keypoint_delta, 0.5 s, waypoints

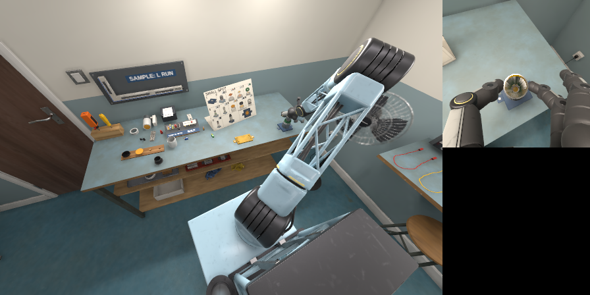R 523 736 875, 12 76 64, 98 -1 -18, 46, tips 0 -37 175, 30 95 176, 0 33 178, -30 96 176. Base. Camera 858, 0 79 62, 100 0 0

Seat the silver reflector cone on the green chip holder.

R500502500515499497486499502t500507499i500500500m500490497r500500500 B500500500
